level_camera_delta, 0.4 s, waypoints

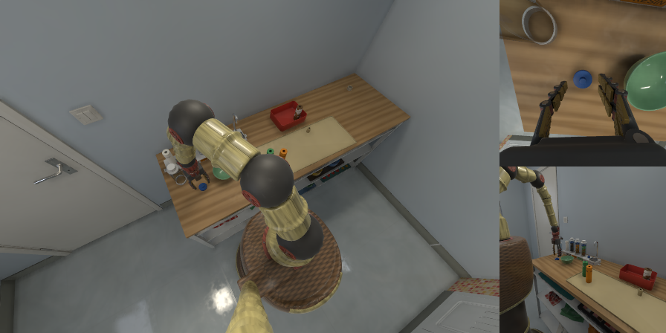R -281 993 425, 0 100 0, 79 0 61, 68. Base. Camera 1054, 0 88 47, 100 0 0

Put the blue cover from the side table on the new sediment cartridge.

R502539498 B500500500
